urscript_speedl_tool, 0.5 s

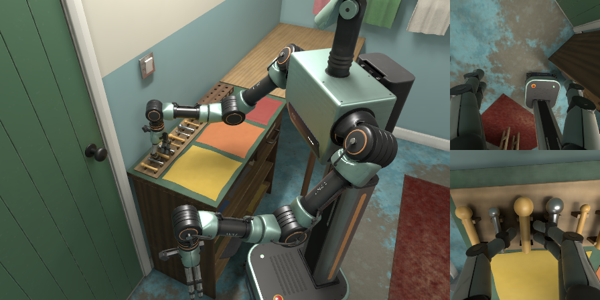R -277 996 1113, 0 100 0, 45 0 89, 27, tips 0 -22 146, 12 21 147, -12 21 147. L -94 934 519, 0 100 0, -24 0 97, 126, tips 0 75 145, 12 -74 147, -12 -74 147. Base. Camera 1828, 0 66 75, 100 -1 0

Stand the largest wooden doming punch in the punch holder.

speedl(in_tool([-0.001, 0.000, -0.001, 0.00, 0.00, 0.00]), a=5) # right
rq_move(224) # right
set_thumb([0.000, 0.012, 0.000]) # right
set_index([0.000, -0.010, -0.001]) # right
set_middle([0.000, -0.010, -0.001]) # right
speedl(in_tool([0.000, 0.000, 0.000, 0.00, 0.00, 0.00]), a=5) # left
rq_move(0) # left
set_thumb([0.000, 0.000, 0.000]) # left
set_index([0.000, 0.000, 0.000]) # left
set_middle([0.000, 0.000, 0.000]) # left
set_base([0.000, 0.000, 0.000])
